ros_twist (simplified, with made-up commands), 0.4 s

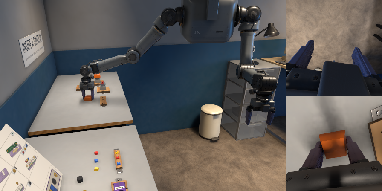R 36 -825 17, 0 0 -100, 0 100 0, 54. L 495 194 89, 0 0 -100, 0 -100 0, 94. Base. Camera 1476 -327 643, -92 -6 -39, -6 100 -2

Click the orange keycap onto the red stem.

right_twist: {linear: {x: -0.003, y: 0.001, z: 0.031}, angular: {x: 0.00, y: 0.00, z: 0.00}}
right_gripper: {position: 0.045}
left_twist: {linear: {x: 0.000, y: 0.000, z: 0.000}, angular: {x: 0.00, y: 0.00, z: 0.00}}
left_gripper: {position: 0.094}
cmd_vel: {linear: {x: 0.000, y: 0.000}, angular: {z: 0.000}}
